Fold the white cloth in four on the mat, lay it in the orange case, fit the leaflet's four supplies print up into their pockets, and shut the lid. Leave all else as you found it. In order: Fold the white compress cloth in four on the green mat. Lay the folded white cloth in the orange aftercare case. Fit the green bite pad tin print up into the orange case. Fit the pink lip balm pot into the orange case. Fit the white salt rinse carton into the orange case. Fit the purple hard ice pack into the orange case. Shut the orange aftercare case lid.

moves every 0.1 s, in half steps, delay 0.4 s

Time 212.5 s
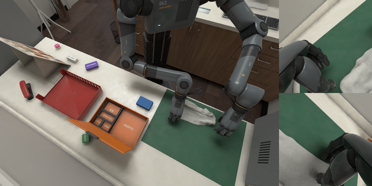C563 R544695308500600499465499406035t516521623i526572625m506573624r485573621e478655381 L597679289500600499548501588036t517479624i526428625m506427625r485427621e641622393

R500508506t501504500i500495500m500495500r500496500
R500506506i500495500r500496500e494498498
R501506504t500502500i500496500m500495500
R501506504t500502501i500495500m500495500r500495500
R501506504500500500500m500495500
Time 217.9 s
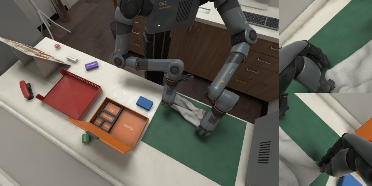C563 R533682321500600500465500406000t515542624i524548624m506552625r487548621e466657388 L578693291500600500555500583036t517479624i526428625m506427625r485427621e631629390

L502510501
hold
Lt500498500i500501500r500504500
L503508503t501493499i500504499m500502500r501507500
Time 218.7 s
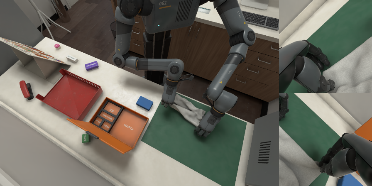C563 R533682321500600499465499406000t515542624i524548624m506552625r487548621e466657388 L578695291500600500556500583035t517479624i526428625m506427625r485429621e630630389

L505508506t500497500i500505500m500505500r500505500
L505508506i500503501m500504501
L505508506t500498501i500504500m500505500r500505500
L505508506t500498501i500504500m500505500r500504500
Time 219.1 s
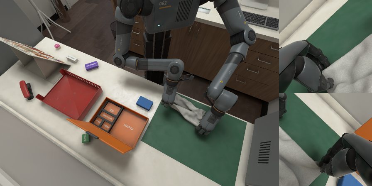C563 R533682321500600499465499406000t515542624i524548624m506552625r487548621e466657388 L579695292500600500556500583025t517474623i525434624m506431624r486433621e631630390

L507508506t500498501i499506500m500506500r500505500
L507508506t500497501m500505500
L507508506t500496500i499507499m500505500r500505500e509496505
L506508508t500496500i499507499m500506500r500505500
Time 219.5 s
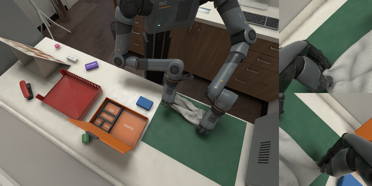C563 R533682321500600499465499406000t515542624i524548624m506552625r487548621e466657388 L580695293500600500556500583017t517470623i525437625m506436625r486438621e632630391

Lt500496500r500505500
L503508503i499506500m500506500r500505500
L503508503500500500500t500496500i499507499m500506499r500505500
Lt500495500i500502499m500506499r500505500
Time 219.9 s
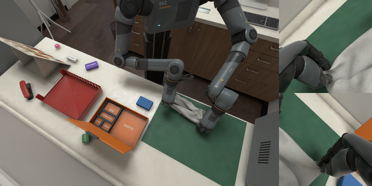C563 R533682321500600499465499406000t515542624i524548624m506552625r487548621e466657388 L580695294500600500556500583006t517465623i524443625m506442625r487443621e633630392

Lt500494500m500506499r500504500
Lt502486495i499512496m500506497
L504510501t504472487i498521492m500510494
Lt506462479i498527488m500514492
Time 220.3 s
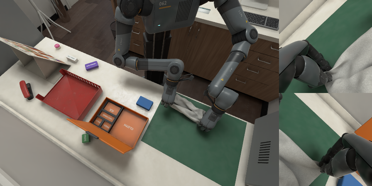C563 R533682321500600499465499406000t515542624i524548624m506552625r487548621e466657388 L580694295500600499556501583000t516463624i524445626m506448625r487449621e634630392

L504496499
L506478500
L506462500
L502454499
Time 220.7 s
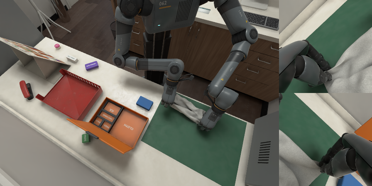C563 R533682321500600499465499406000t515542624i524548624m506552625r487548621e466657388 L580694295500600499556501583000t516462624i524448625m506449625r487452621e634630393

L502454499
L502460501
L500474500
hold
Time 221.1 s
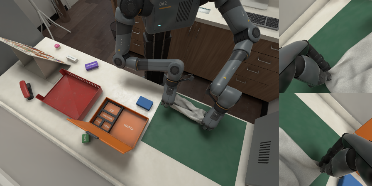C563 R533682321500600500465500406000t515542624i524548624m506552625r487548621e466657388 L581689295500600500555500583000t516461624i524449625m506449625r487452621e636628393

hold
hold
hold
R498482493496500501500 L500480494497498503500
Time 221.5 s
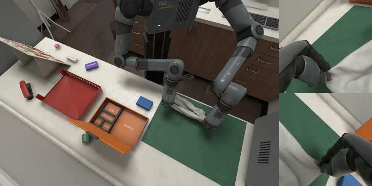C563 R533682321500600500465500406000t515542624i524548624m506552625r487548621e466657388 L582682294500600500555500583000t516461624i524449625m506449625r487452621e638625393

R495462482493502502500 L500460487493498504500
R495450476491502503500 L499450483490498505500
R495448476490502505500 L497448480492496506500
R493444473488502505500 L498444479492496506500
R493444473488502505500e505482468 L497444480490496505500
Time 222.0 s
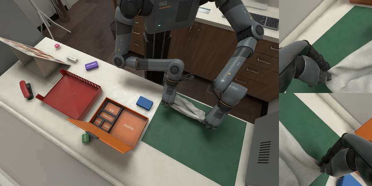C563 R533680321500600498465498406000t515542624i524548624m506552625r487548621e466657387 L582681294499600499555502584000t516461624i524449625m506449625r487452621e638625392

R493444473490502505500e503480468 L496442478490498507500
R491444472490502505500e505482468 L496442478490498507500
R491444472489502503500e505484470 L495442476490498505500
R491444472488502505500e504482472 L493446473490498505500
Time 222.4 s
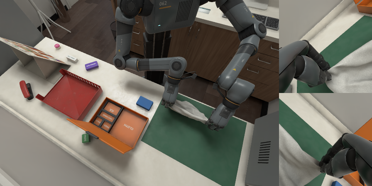C563 R532667314496599490464489408000t515541624i524548624m506552625r487548621e468653380 L581668289494599491552511585000t516461624i524449625m506449625r487452621e639622392

R490444470488502505500e504478472 L492442471490498507500
R489444467488500505500e502478471 L492442471490500507500
R488444469488500505500e500478471 L490444472490500505500
R490444470488500505500e500476471 L488442469490500505500
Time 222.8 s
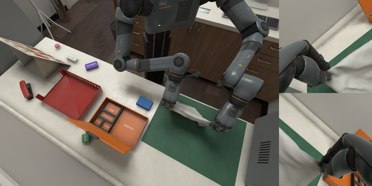C563 R530656308493598483463482409000t515541624i524548624m506552625r487548621e468651375 L580657284491598484551518584000t516461624i524449625m506449625r487452621e639620390

R490444470488500505500 L488442469490500507500
R489444467488500505500 L488442469488500507500
R490450472489500503500 L490450472490500505500
R492458477491500503500 L492458477493500504500
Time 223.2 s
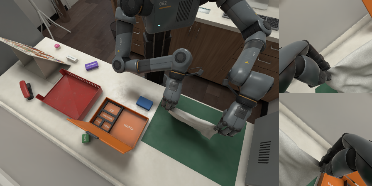C563 R528644301489596475463473411000t515542624i524548624m506552625r487548621e469646369 L578644277486596477549527583000t515461624i524449625m506449625r487452621e638617387

R496474486 L496474486495500503500
hold
hold
hold
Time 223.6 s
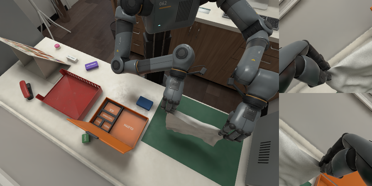C563 R526632294486593467464464414000t514542624i524548624m506552625r487548621e469641363 L576632270482593470548535580000t515461624i524449625m506449625r487452621e635613383

hold
hold
hold
R500502500
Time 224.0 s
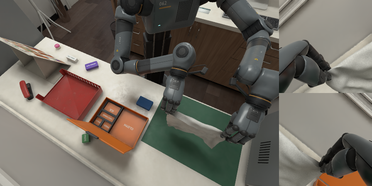C563 R525629292485593465465462415000t514542624i524548624m506552625r487548621e469639362 L575629268481593468547538580000t515461624i524449625m506449625r487452621e634612382

hold
hold
hold
hold
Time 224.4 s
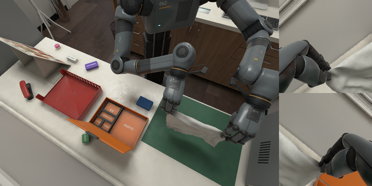C563 R525629293486593465465462415000t514542624i524548624m506552625r487548621e469639362 L575629268481593468547538580000t515461624i524449625m506449625r487452621e634612382

hold
hold
hold
hold
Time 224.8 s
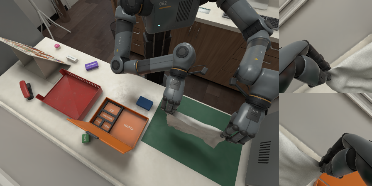C563 R525629293486593465465462415000t514542624i524548624m506552625r487548621e469639362 L575629269481593468547538580000t515461624i524449625m506449625r487452621e634612382

hold
hold
hold
hold
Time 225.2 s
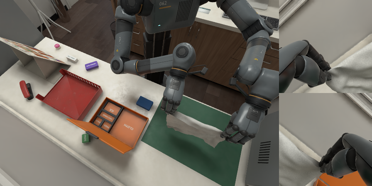C563 R525629293486593465465462415000t514542624i524548624m506552625r487548621e469639362 L575629268481593468547538580000t515461624i524449625m506449625r487452621e634612382

hold
hold
hold
hold
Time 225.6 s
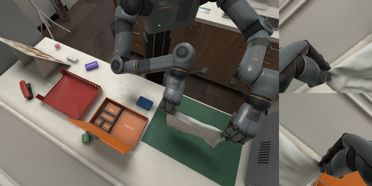C563 R525629293486593465465462415000t514542624i524548624m506552625r487548621e469639362 L575629268481593468547538580000t515461624i524449625m506449625r487452621e634612382

hold
R496514493 L498514491
R495530490 L498530487
R502540507 L507540506
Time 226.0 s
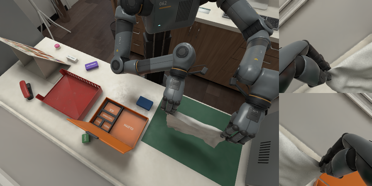C563 R525629293486593465465462415000t514542624i524548624m506552625r487548621e469639362 L575629269481593468547538580000t515461624i524449625m506449625r487452621e634612382

R516542532502500499500e497516518 L520542531
R526540547 L528542546502500499500
R530538555 L530538553e540514543
R530540555502500499500 L530540553
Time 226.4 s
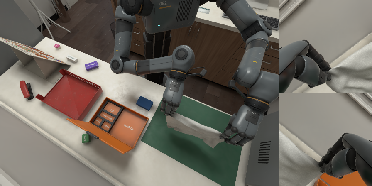C563 R524632291485592465465462415000t514542624i524548624m506552625r487548621e468640363 L575632267481593468548538580000t515461624i524449625m506449625r487452621e632613381

R527542552 L528544552502500499500
R527544550504502499500 L525544549
R527544550504502499500 L527546550504500499500
R527544550502500499500 L529546550
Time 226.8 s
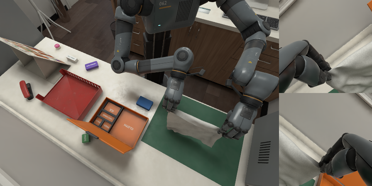C563 R529641300486593465465463414000t514542624i524548624m506552625r487548621e469644367 L580641275481593468548537580000t515461624i524449625m506449625r487452621e639618389

R527544552502500499500e521534544 L529546550502500499500
R527542550503500497500e532542562 L528544548502500499500
R526542547e534540568 L526544547502500499500
R523542542502500499500e532536570 L524544545502500499500
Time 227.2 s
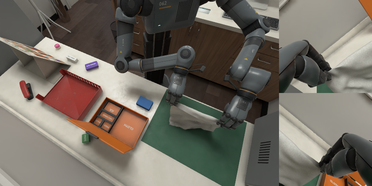C563 R535651311486594468464465414000t514542624i524548624m506552625r487548621e472649373 L586651287482594470548535580000t515461624i524449625m506449625r487452621e646622400

R521542542504500499500e530530567 L523544542504500499500
R523542542e520520554 L523544542504500499500
R523542542502502499500 L523544542
R520540537 L520538537502500499500
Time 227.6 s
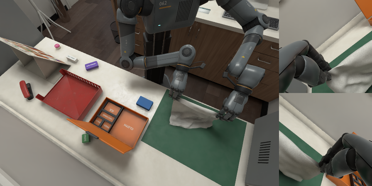C563 R541660322488594469464467413000t514542624i524548624m506552625r487548621e477657384 L592660297483594471548533581000t515461624i524449625m506449625r487452621e651624410

R518534532502500499500 L518534530
R509520517 L511520518
R503506505 L502506507
hold
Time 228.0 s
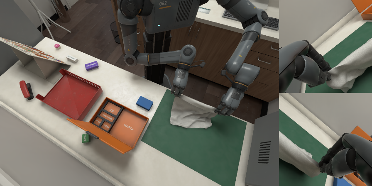C563 R546670331488595472463469412000t514542624i524548624m506552625r487548621e482662396 L597670307484595473548531582000t515461624i524449625m506449625r487452621e654625420

hold
R500500500
L500500500
R503508505 L503508503501500498500
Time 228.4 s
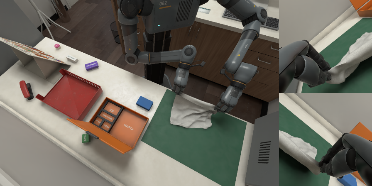C563 R548675336489595473463470412000t514542624i524548624m506552625r487548621e482663399 L599675311484595474549530582000t515461624i524449625m506449625r487452621e655625424

R503522509502500499500 L506522508502500499500
R507532512 L507534512502500499500
R508536515502500499500 L506536514502500499500
R510538515502500499500 L508538517503500497500
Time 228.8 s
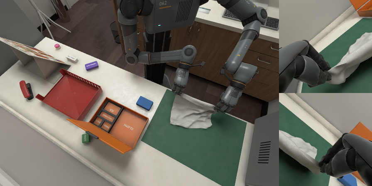C563 R548675336489596473463470412000t514542624i524548624m506552625r487548621e482663399 L599675311485595474549530582000t515461624i524449625m506449625r487452621e655625424

R510538515502500499500 L509540517503500497500
R508536515504500499500 L508538515502500499500
R508534515505500497500e498502506 L507536512502500499500
R505526512 L505526510502500499500
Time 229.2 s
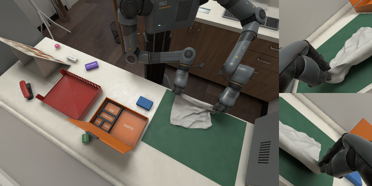C563 R550682338489596475463472411000t514542624i524548624m506552625r487548621e482663402 L601682314486596476549528583000t515461624i524449625m506449625r487452621e655627425

R503514505 L503512505
hold
hold
L500500500
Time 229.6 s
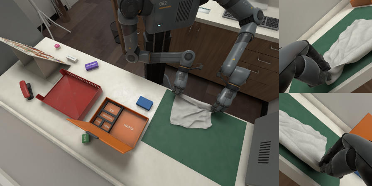C563 R552690342491597477463475411000t514542624i524548624m506552625r487548621e482664404 L603690317487597478550525583000t515461624i524449625m506449625r487452621e654628427

R499502498502500499500 L499504498502500499500
R497508495505500497500 L497510495505500497500
R496514493507500498500 L495512494507500496500
R496514493509500497500 L496514493508500494500
R497510495 L498512493507500496500t506467483i498521490m500510494r500499500
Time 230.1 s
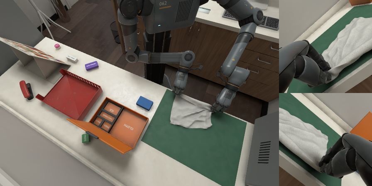C563 R552691342491597477463476410000t514542624i524548624m506552625r487548621e482664404 L603691318488597479550525583000t515461624i524449625m506449625r487452621e654629427

R499506498502500499500 Lt504483492i499508496m500501497r499493500
L500504500t502502499i501494499m500491499r499487500
Lt501509500i501491499m500488500r499489500
Lt502511501i501488499m500489500r499491500
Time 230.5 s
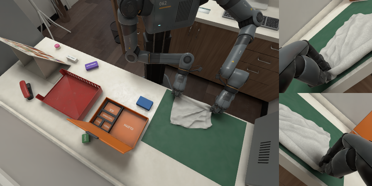C563 R551693341493598483462482409000t514542623i524548624m506552625r487548621e482664405 L602693316491598484550519584000t515461623i524449625m506449625r487452621e653629424

Lt501511501i501489499
Li500495500m500498500r500497500
Lt500502500i500500501m500501500
Lt500508500i500496501m500495500r499493500
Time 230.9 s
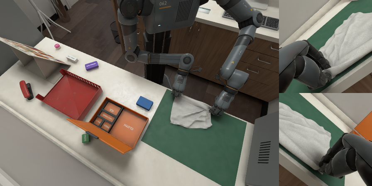C563 R551694341493598483462482409000t514542623i524548624m506552625r487548621e482664405 L602694316491598485550518585007t516464623i524442624m506440624r486441621e653629423

Lt500512500i501492500m500491500r499490500
Lt500513500
Lt500505500
Lt500499500
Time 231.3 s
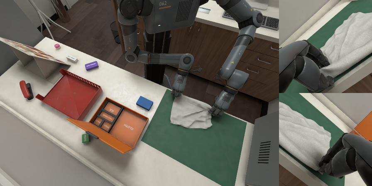C563 R551694341493598483462482409000t514542624i524548624m506552626r487548621e482664405 L602694316491598485550518585019t517471623i525435625m506436625r486437621e653629423

hold
hold
hold
L500490500
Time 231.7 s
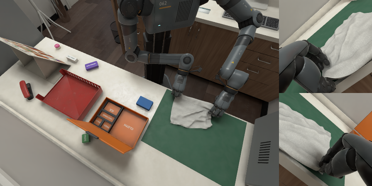C563 R551694341493598483462482409000t514542624i524548624m506552626r487548621e482664405 L602694316491598485550518585038t517482623i526427624m506427625r485427621e653629423

L500474500501500498500
L501460498503500497500
L501452498505502497500
L510450493510504495500
L522452481513510491500
L528458475515512490500
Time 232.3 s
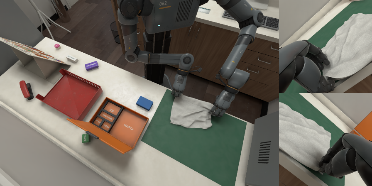C563 R551694341493598483462482409000t514542624i524548624m506552626r487548621e482664405 L602691316491598485550517585036t517480623i526427624m506427625r485427621e653628423

L528466475515512490500
L520478483510510493500
L508490494
L502496501
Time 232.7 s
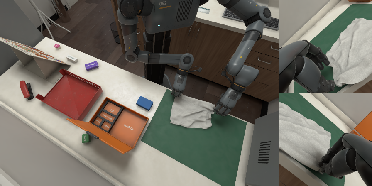C563 R551694341493598483462482409000t514542624i524548624m506552626r487548621e482664405 L605681314495600491554510584036t517480623i526427624m506427625r485427621e656621419

L499498502500500500500
L500500500
hold
Rt507533483i499481491m500488494r500501500
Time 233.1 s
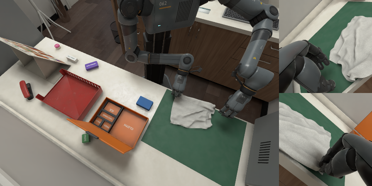C563 R551694341493598483462482409000t514542624i524548624m506552626r487548621e482664405 L609676311500600499560501580036t517480623i526427624m506427625r485427621e656616412

Rt504516493i500496498m500497497r499507500
Rt503496499i501509500m500507499r499513501
Rt502489500i501513501m500511499r499510500
Rt502487500i502517501m500510499r499508500
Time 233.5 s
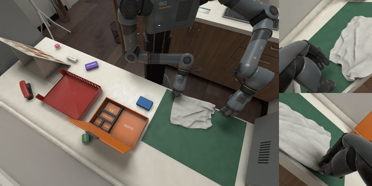C563 R551694341493598483462482409000t514542624i524548624m506552626r487548621e482664405 L609676311500600500560500580036t517480623i526427624m506427625r485427621e656616412

Rt501489501i501510500r500505499
Rt500496500i500503499m500502500
Ri500498499
Rt500495500i500504500m500505500r499507500
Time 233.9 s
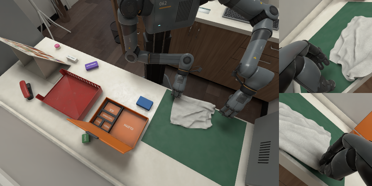C563 R551694341493598483462482409001t516539623i524555624m506558625r486558622e482664405 L609676311500600499560501580036t517480623i526427624m506427625r485427621e656616412

Rt500491500i501509500m500509500r499510500
hold
hold
hold
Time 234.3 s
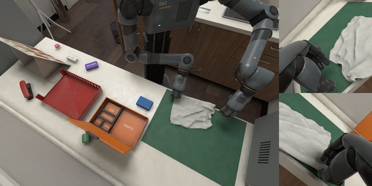C563 R551694341493598483462482409017t517530623i525564624m506564624r486563621e482664405 L609676311500600499560501580036t517480623i526427624m506427625r485427621e656616412

hold
hold
hold
R498488499502496501500 L503498505
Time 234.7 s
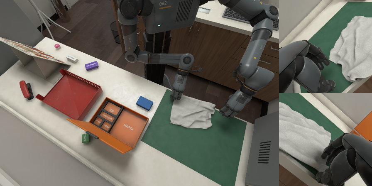C563 R551694341493598483462482409034t517521623i526572624m506572624r485572621e482664405 L609676311500600499560501580036t517480623i526427624m506427625r485427621e656616412

R498468499504492499500 L507494512498496501500
R502448494507486498500 L513490520494494505500
R506438487509476497500 L517486526494492505500
R516442473511462499500 L519486528493492504500
R529458457510448501500e489486447 L517490528493492504500
R539476445508440500500e485480437 L514492523494492505500
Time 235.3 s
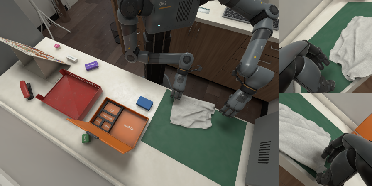C563 R551691341494599485465484408035t517521623i526573624m506573624r485573621e481664404 L610676312499600499559501581036t517480623i526427624m506427625r485427621e657615414

R543484438506438500500e488478436 L513492520494492505500
R545490438506438502500 L511494520494494505500
R545494440504438501500 L511492520497496503500
R547498441504438499500 L511492520497496503500
